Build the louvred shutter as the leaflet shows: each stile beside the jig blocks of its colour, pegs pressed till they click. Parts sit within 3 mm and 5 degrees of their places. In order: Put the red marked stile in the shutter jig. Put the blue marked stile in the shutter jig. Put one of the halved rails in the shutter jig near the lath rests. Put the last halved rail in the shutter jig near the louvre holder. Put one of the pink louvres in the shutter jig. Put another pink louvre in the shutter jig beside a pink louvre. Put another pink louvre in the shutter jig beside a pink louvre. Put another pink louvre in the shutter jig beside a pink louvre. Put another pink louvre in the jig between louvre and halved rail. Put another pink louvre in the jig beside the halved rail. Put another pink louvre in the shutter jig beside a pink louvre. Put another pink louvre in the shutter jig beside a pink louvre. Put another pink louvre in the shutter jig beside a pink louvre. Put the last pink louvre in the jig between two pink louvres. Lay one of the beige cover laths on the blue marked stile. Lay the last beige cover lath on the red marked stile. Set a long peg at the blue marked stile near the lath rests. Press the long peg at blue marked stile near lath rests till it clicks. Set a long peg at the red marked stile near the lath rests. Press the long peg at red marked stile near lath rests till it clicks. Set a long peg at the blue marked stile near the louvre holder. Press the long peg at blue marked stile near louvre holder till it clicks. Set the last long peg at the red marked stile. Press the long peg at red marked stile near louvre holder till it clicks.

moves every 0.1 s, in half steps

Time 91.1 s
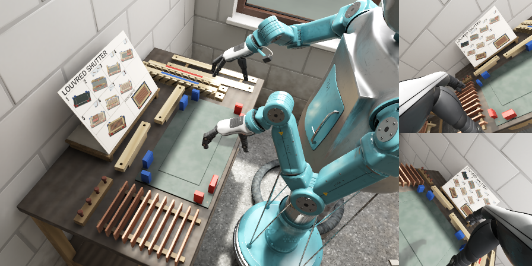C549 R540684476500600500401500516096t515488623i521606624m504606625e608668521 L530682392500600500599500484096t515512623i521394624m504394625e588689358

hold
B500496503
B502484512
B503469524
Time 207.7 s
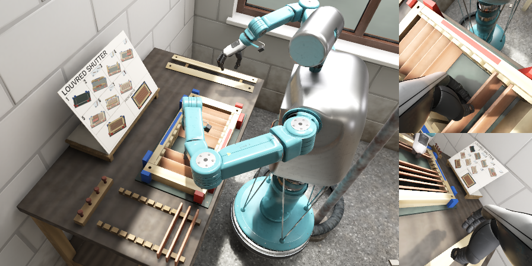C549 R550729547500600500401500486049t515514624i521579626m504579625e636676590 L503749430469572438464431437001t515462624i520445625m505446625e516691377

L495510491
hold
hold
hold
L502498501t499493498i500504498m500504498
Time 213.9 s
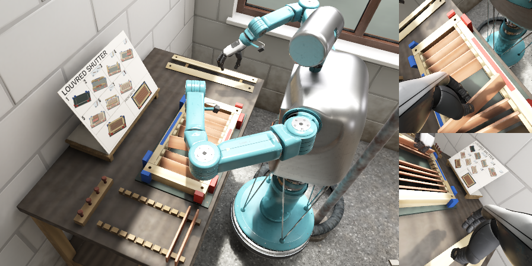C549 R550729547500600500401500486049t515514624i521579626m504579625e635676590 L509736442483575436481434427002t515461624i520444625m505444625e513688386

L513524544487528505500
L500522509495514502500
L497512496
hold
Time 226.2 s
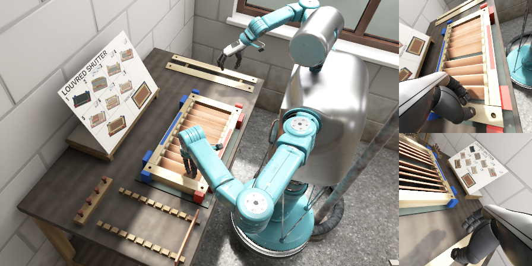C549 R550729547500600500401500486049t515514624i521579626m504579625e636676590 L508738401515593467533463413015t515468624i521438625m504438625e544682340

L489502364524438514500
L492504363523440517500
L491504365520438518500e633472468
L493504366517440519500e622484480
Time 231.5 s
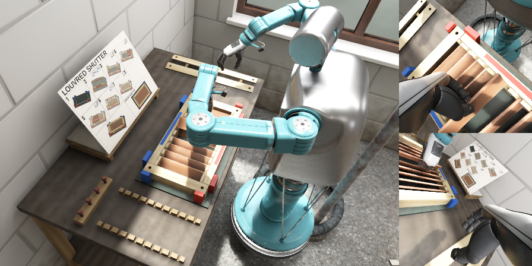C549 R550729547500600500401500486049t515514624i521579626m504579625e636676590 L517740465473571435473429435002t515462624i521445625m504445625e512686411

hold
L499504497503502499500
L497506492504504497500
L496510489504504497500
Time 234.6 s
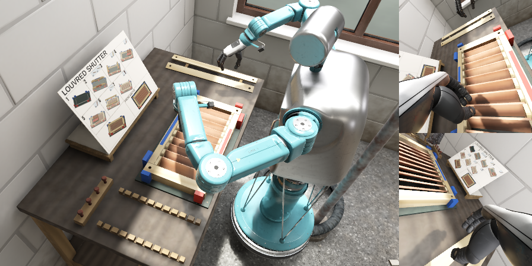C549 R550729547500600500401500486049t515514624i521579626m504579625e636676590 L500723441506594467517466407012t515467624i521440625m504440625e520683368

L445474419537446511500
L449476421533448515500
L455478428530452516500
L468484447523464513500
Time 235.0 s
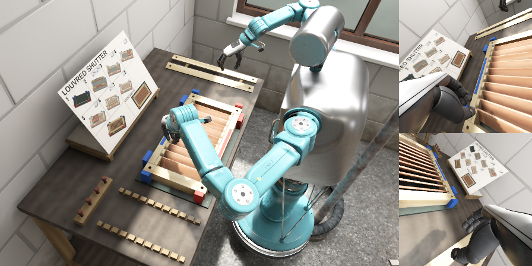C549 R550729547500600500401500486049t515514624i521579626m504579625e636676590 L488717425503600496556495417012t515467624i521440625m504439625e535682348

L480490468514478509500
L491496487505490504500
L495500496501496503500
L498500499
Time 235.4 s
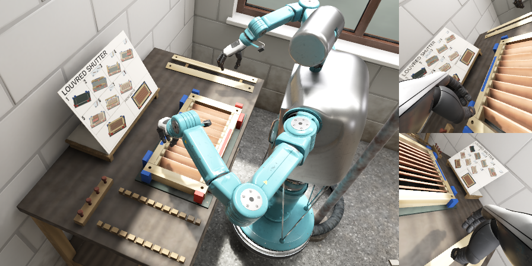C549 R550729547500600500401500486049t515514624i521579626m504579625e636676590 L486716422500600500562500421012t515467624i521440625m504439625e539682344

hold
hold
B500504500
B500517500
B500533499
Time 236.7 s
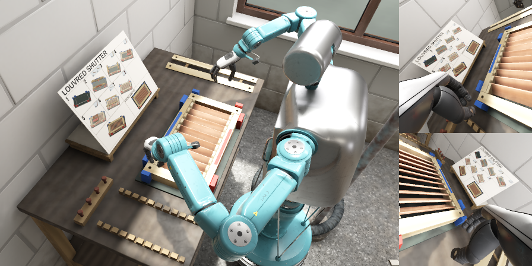C549 R541729525500600500401500486049t515514624i521579626m504579625e627676567 L477716400500600499562500421012t515467624i521440625m504439625e530682321

hold
hold
hold
hold
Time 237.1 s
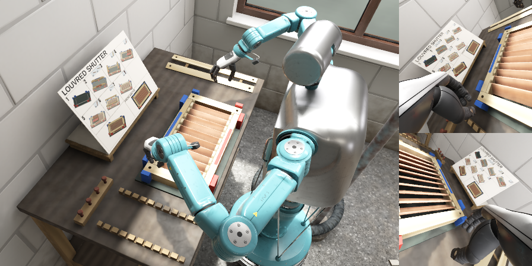C549 R541729525500600500401500486049t515514624i521579626m504579625e627676567 L477716400500600499562500421012t515467624i521440625m504439625e530682321

R499500502500498500500
R498504510500492500500
R493510523500482500500
R488522545501464498500
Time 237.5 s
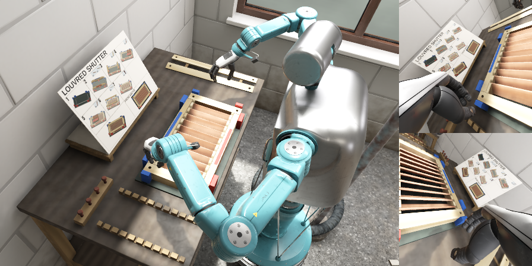C549 R540730528500600500403500477049t515514624i521579626m504579625e628676567 L477716400500600500562500421012t515467624i521440625m504439625e530682321

R483530565501450498500
R479534576500442500500
R478534580499438502500
R477534582500436500500
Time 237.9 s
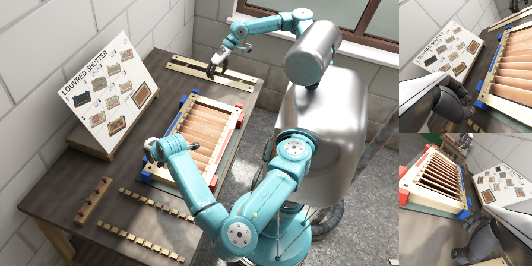C549 R536738544501600500420500440049t515514624i521579626m504579625e624678567 L477716400500600500562500421012t515467624i521440625m504439625e530682321

R476536584500432500500
R475536581502434501500
R476534575501438503500
R482524558501452503500
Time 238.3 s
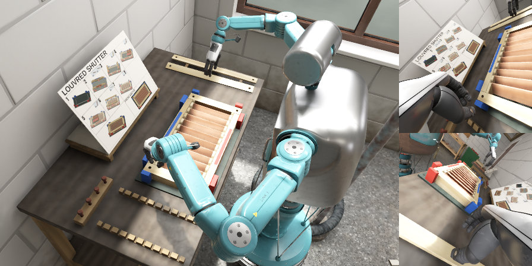C549 R531744558501600500451500413049t515514624i521579626m504579625e607683566 L477716400500600499562500421012t515467624i521440625m504439625e530682321

R488516539502468501500e439508484
R494508522503484499500e465500490
Re486498496
R501502503
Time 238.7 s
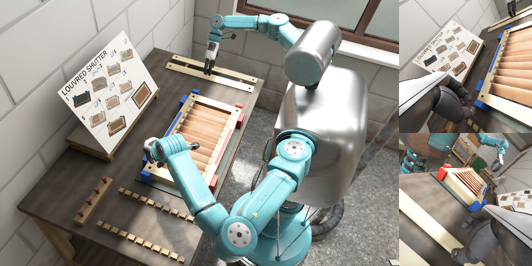C549 R530746563500600500464500407049t515514624i521579626m504579625e599684563 L477716400500600499562500421012t515467624i521440625m504439625e530682321

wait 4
R499500502
hold
R499500502
hold
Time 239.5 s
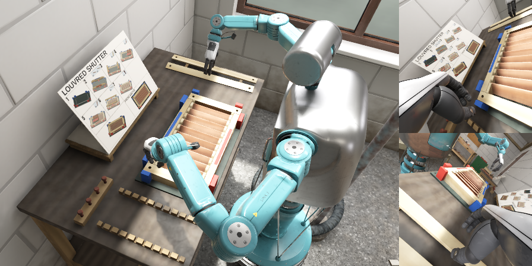C549 R530746564500600500464500407049t515514624i521579626m504579625e599684563 L477716400500600500562500421012t515467624i521440625m504439625e530682321

hold
R507500514
R512500535
R522502561
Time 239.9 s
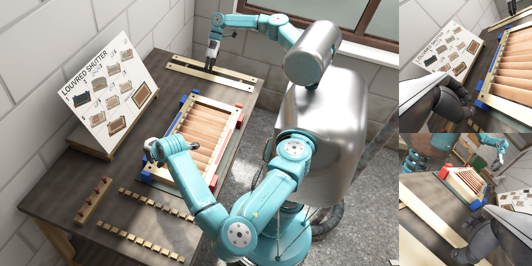C549 R531746567500600500464500407049t515514624i521579626m504579625e599684563 L477716400500600500562500421012t515467624i521440625m504439625e530682321

R528502577
R526500567
R518500546500502500500
R509500524
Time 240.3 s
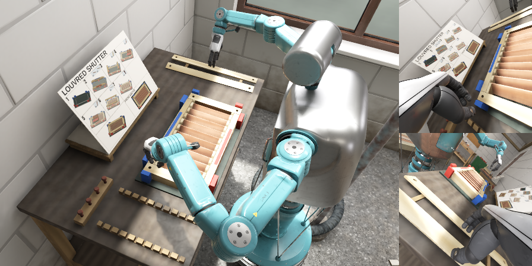C549 R536746581500600499463499407049t515514624i521579626m504579625e595686562 L477716400500600499562500421012t515467624i521440625m504439625e530682321

hold
hold
hold
R500512500
R500524500
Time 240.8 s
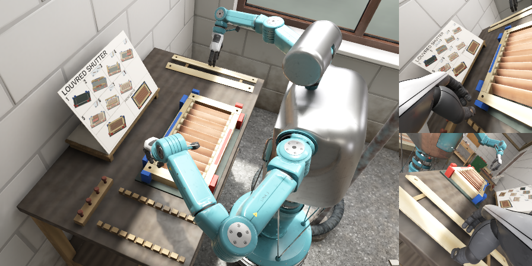C549 R536747581500600500463500407049t515514624i521579626m504579625e594687561 L477716400500600500562500421012t515467624i521440625m504439625e530682321

R500540500
R500548500502498501500t500503500i500496500m500497500
R500544500t500509500i500491500m500491500
R499530502t500502500i500497500m500497500
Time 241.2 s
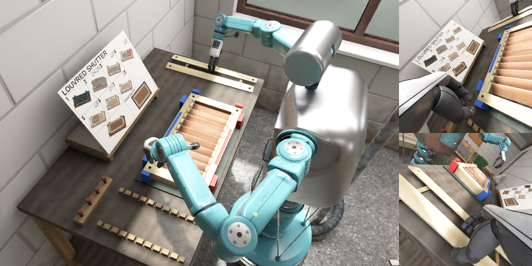C549 R536755581500600500464500407047t515516624i521577626m504577625e592691559 L477716400500600499562500421012t515467624i521440625m504439625e530682321

R499514502t500512498i500493498m500497499
R500504500t502526493i499484495m500492497
Rt504539486i499474492m500487496
R500500500t504538485i499473491m500486496
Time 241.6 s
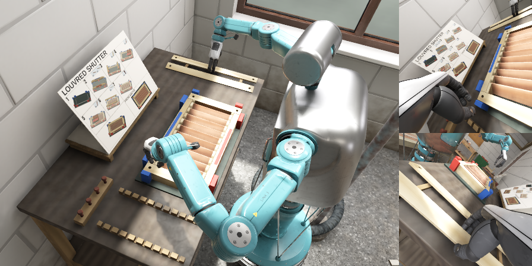C549 R536757581500600500464500407032t515524624i521571625m504572624e591692559 L477716400500600500562500421012t515467624i521440625m504439625e530682321

Rt504538485i499473491
Rt504538484
R500492500
R500476500t504537485i499475491
R496452494500504500500t504535486i499476492m500488496e524464516
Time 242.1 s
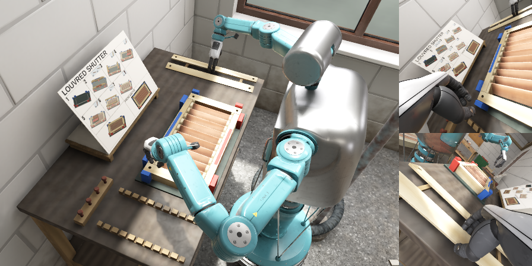C549 R536756581500600501464501407032t515524624i521571625m504571625e591691559 L477716400500600499562500421012t515467624i521440625m504439625e530682321

R492428483500508500500t504533488i499477493m500489497
R484424459500516500500t504532489i500478494
R472442429500528500500t503531489m501490497
R460464402499538502500t503529490i500479494
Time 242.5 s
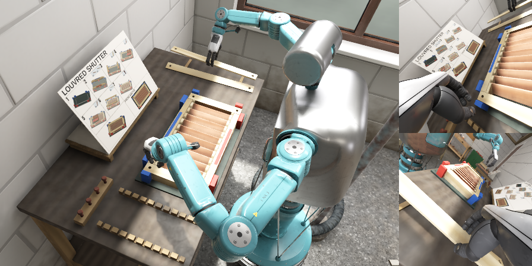C549 R533742573500600501453501412032t515524624i521571625m504571625e602682564 L477716400500600500562500421012t515467624i521440625m504439625e530682321

R455480386497544501500t503528491i499480494m501491497e543476512
R452490378497548501500t503526491i499481494m500491497
R451494375499548502500t503526492i499482495
R449494374499548502500
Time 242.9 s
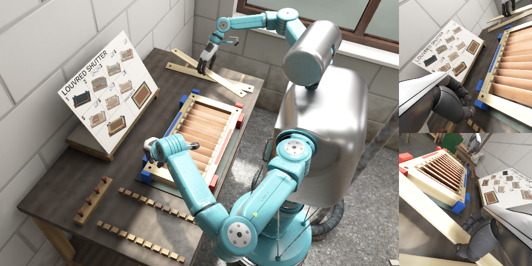C549 R523739549501600501427502431032t515524624i521571625m504572625e608678566 L477716400500600499562500421012t515467624i521440625m504439625e530682321

R449494379499548502500e467470491
R450496381499546502500e446462483
R452494382499544502500
R454494383499544502500t503528491i500481494e423484470
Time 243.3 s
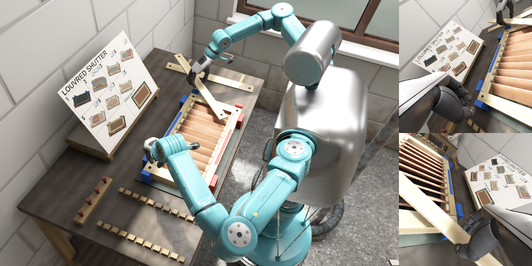C549 R513738524501600501409501458032t515524624i521571625m504571625e598671562 L477716400500600499562500421012t515467624i521440625m504439625e530682321

R452494382499546502500e412496461
R451496379499548502500e398500445
R448494376498550504500t503529490i499480494e390496428
R448494376498550504500e389498412
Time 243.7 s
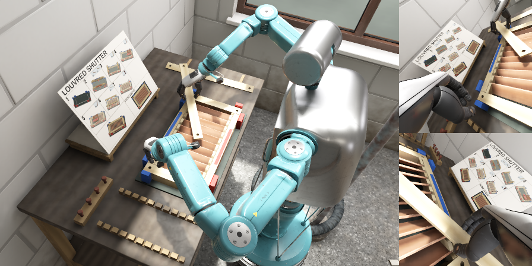C549 R505738503501600501401501486032t515524624i522570625m504571625e578670552 L477716400500600499562500421012t515467624i521440625m504439625e530682321

R448494376499550502500e390502395
R450494377499548502500e399504381
R454498383499546502500e414506373
R459502399500540500500e435508381
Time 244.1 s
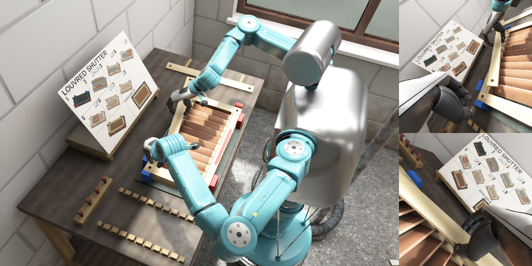C549 R493736474500600501403500524032t515524624i521570625m504571625e557671528 L477716400500600499562500421012t515467624i521440625m504439625e530682321

R473512430500528500500
R486520465499514502500
R494516488
hold
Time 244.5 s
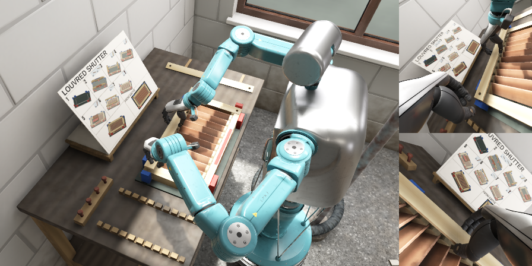C549 R489739465500600500407500537032t515524624i521570625m504571625e551674515 L477716400500600499562500421012t515467624i521440625m504439625e530682321

R501500498500500500500
hold
hold
R499506502
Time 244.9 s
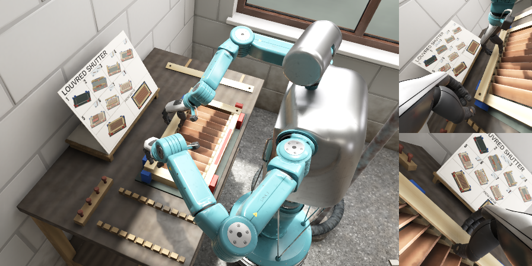C549 R489740464500600500407500537032t515524624i521570625m504571625e551674515 L477716400500600500562500421012t515467624i521440625m504439625e530682321

R498518504498502499500
R496526503497504496500
R497526501
R497520501
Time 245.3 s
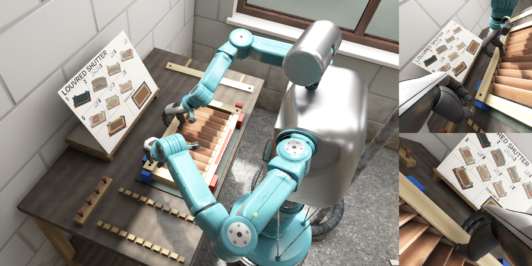C549 R488744465502600499408502539032t515524624i521570625m504571625e551677515 L477716400500600499562500421012t515467624i521440625m504439625e530682321

R497514501
R497508501
hold
hold
Rt502521494i499486496m500494498
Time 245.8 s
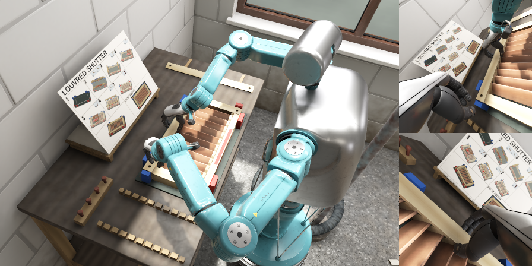C549 R488746465501600499408502539033t515523624i521570625m504571625e551678515 L477716400500600500562500421012t515467624i521440625m504439625e530682321

Rt500506499i500496499m500498500
R499500502t500499500i500501500m500501500
Rt500499500i500501500m500501500
Rt500499500i500502500m500502500
Rt500498500i500502500m500503500
Rt500493500i500506500m500506500
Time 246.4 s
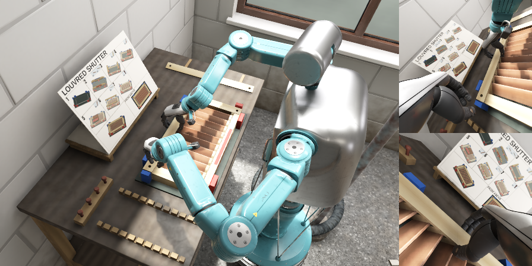C549 R488746465501600499408502539039t515520624i521573625m504574625e551678515 L477716400500600500562500421012t515467624i521440625m504439625e530682321

Rt500493500
Rt500495500m500503500
Rt500499500
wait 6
R500498500
R500492500
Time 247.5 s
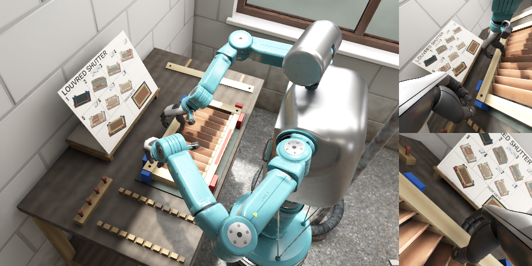C549 R488746465502600499408502539048t515515624i521578625m504578625e551678515 L477716400500600500562500421012t515467624i521440625m504439625e530682321

R500484500
R500468500
R500458500e502472501
R500460500
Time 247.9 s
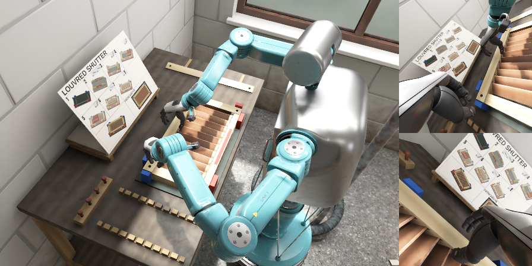C549 R488741465501600499408502539048t515515624i521578625m504578625e551675515 L477716400500600500562500421012t515467624i521440625m504439625e530682321

R500470500
R500484500
hold
hold
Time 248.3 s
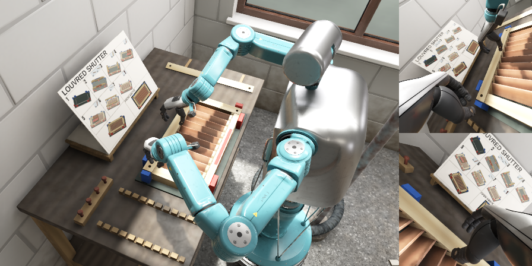C549 R488736465501600499408502539048t515515624i521578625m504578625e551672515 L477716400500600500562500421012t515467624i521440625m504439625e530682321

hold
R501498498 L500498500
Re497502501 Le497508501
Re496508505 L500498500e495518502
Re492514507 Le493526501
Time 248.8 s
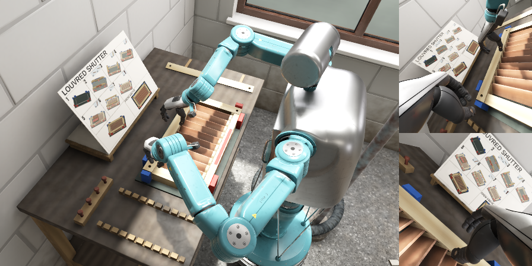C549 R488736465501600499408502539048t515515624i521578625m504578625e551673516 L477716400500600500562500421012t515467624i521440625m504439625e529683321

Re491516509 Le490528502
R500500500e491518509 Le490530502
Re492514507 L500498500e490526502
R500500500 L500500500e491520505
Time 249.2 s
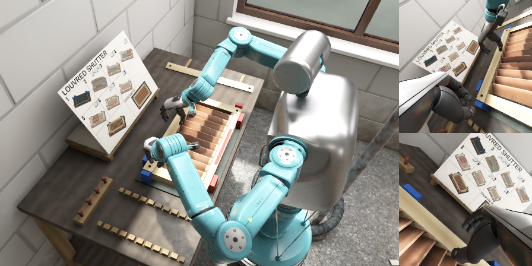C549 R488736465501600499408502539048t515515624i521578625m504578625e549676518 L477716400499600500562500421012t515467624i521440625m504439625e527689322

L500502500
hold
hold
hold
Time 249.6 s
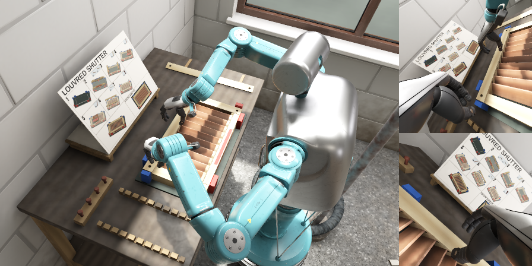C549 R488736465501600499408502539048t515515624i521578625m504578625e549677518 L477716400499600500562500421012t515467624i521440625m504439625e527690322

hold
hold
R507500514500494500500t500499500i500501500m500501500
R513500533500488500500
